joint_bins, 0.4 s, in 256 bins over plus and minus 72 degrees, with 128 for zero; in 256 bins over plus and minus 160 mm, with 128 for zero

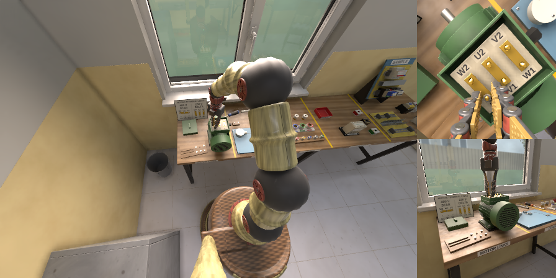R joints -8 18 26 92 0 45 -131, 600 79 206, -1 0 -100, -65 -76 1, 14. Torso joints 254. Camera 46 185 950, 51 -6 -86, -11 -99 0

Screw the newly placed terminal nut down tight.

128 128 128 128 128 128 128 0 128
